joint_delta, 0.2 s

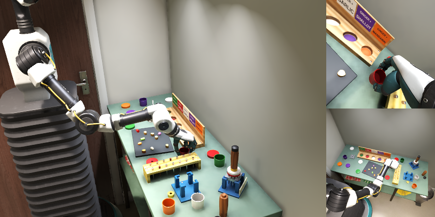R joints 29 20 69 29 -63 -19, 583 -373 35, 0 0 -100, 99 17 0, 41, tips 15 18 124, 24 74 126, 6 73 125, -10 41 57, -22 41 52. Torso joints 443. Base. Camera 230 -1522 873, 20 87 -46, 97 -25 -6

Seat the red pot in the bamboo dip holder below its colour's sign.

R500503509501492504485t501513498i499493499m500495499r499501499l500501500
